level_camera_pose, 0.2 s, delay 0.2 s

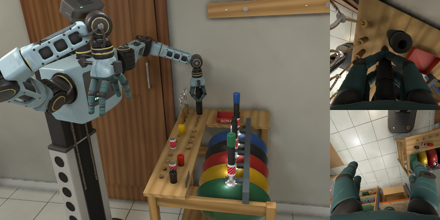R -187 354 890, 0 100 0, 46 0 89, 112, tips 19 -66 131, 19 66 131, -19 66 131, -19 -66 131. L 130 723 1760, 0 100 0, 99 0 11, 0, tips 19 5 131, 19 -7 131, -19 -7 131, -19 6 131. Base. Camera 847, -3 40 91, 100 8 0
R453588473500600500546500589112t500500500i500500500m500500500r500500500 L533681690500600500599500511000t500500500i500500500m500500500r500500500 B500500500

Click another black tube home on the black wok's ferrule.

R453588472500600500546500589112 L538667675500600500599500514000t500488494i500517492m500514493r500485493
